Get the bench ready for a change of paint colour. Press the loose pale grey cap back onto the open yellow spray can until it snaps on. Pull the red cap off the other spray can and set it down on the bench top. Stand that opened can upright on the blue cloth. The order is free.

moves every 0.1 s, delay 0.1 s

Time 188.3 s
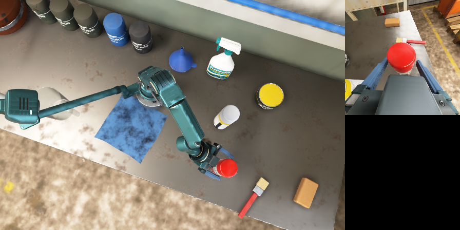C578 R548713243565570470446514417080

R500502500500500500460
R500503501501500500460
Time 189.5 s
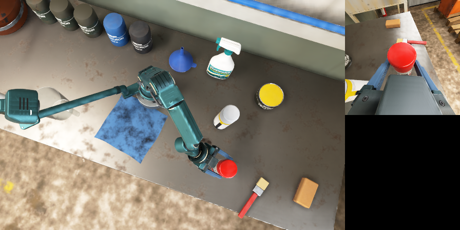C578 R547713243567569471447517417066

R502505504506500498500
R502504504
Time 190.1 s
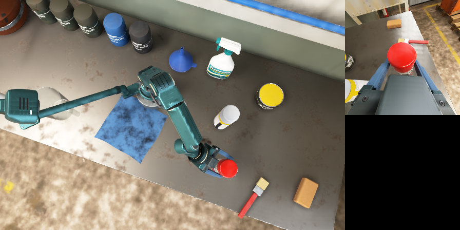C578 R548713243568569474447521418066

hold
R501500501502500499514
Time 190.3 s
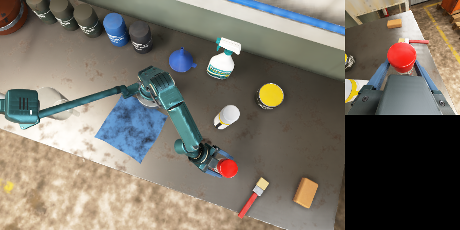C578 R548713244568569474447522418066

hold
hold
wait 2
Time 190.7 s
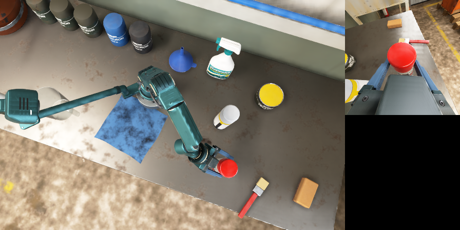C578 R548713244568569475447522418075

hold
R500500500499500501500
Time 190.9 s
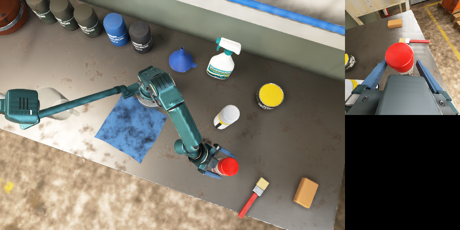C578 R548713244568569475447523418080

R504497498495500504500
R509494496490500507500
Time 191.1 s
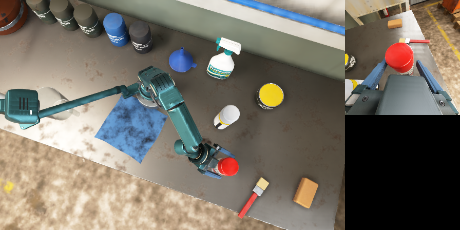C578 R548713244568569475447523418080

R512491493486500509500
R513490493485500509500
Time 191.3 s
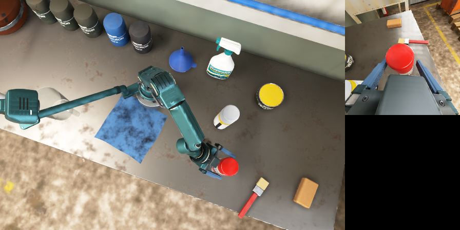C578 R549712243566570472446518417080

R510492495489500506500
hold
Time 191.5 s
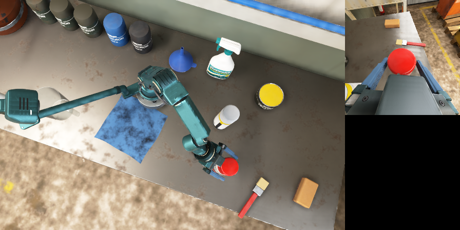C578 R551711242562571466446508416080

hold
hold
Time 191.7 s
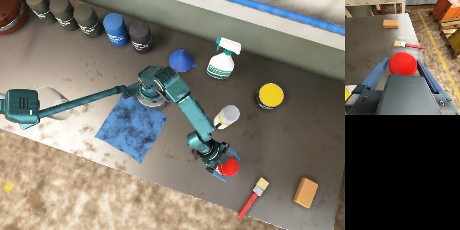C578 R553710242560571463446502416080

hold
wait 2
R500500500500500500478
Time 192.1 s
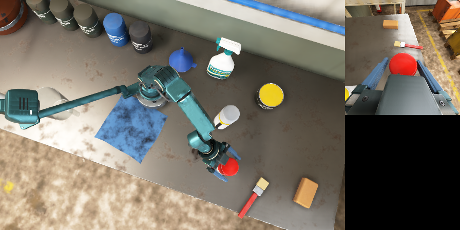C578 R553709241560571463446502416080

hold
hold
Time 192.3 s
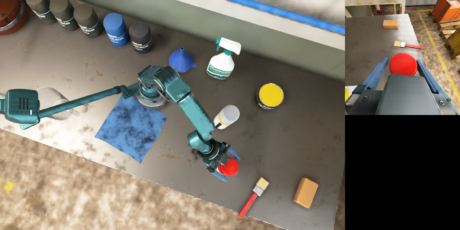C578 R553709241560570462446502416066

hold
R500495500
R500487500500500500490
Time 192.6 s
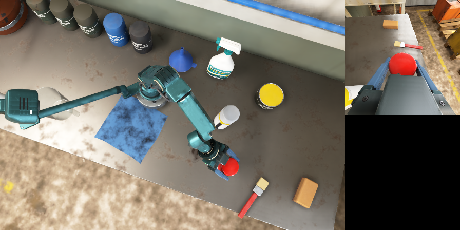C578 R553709241560571462446502416066

R500476500
R500469500
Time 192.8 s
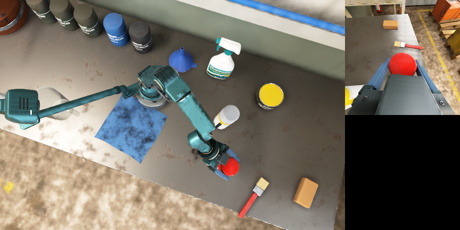C578 R553708241560571463446502416066

R500470500
hold
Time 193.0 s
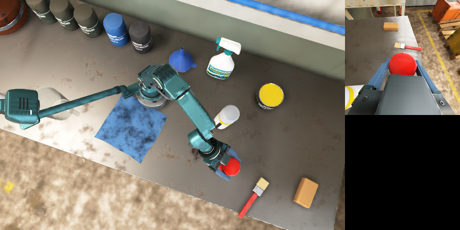C578 R553703241560571463446502416066

R500491500
hold
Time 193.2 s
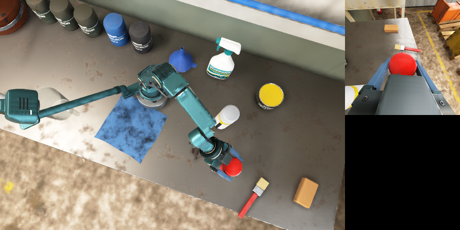C578 R553699241560571462446502416066

hold
hold
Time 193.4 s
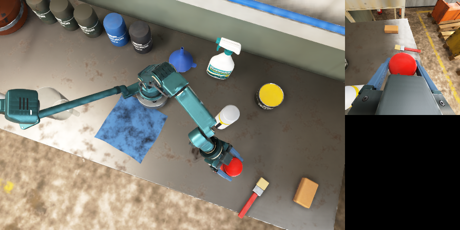C578 R553698241560571463446502416066

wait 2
R489500506500493501500
R478500513500485501500
